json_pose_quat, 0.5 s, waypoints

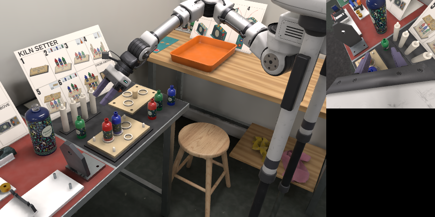R 667 471 962, 18 71 -68, 97 -24 0, 58. Camera -136 999 1564, 56 -60 -57, -72 -69 3
{"arm": {"position": [0.667, 0.471, 0.962], "rotation": [0.245, -0.722, -0.566, -0.314], "gripper": 0.058}}

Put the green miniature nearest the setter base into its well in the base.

{"arm": {"position": [0.700, 0.533, 0.883], "rotation": [0.240, -0.727, -0.565, -0.306]}}
